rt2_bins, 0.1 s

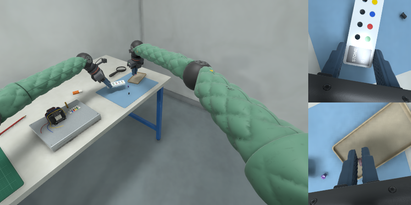R 1136 -95 63, 23 15 -96, 54 -84 0, 9. L 1027 84 60, 11 -49 -86, -98 -22 0, 44. Camera 152 -18 582, 76 -17 -63, -22 -97 0

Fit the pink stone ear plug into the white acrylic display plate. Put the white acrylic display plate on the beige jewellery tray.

0 127 129 129 131 127 132 255 127 128 129 127 127 124 180
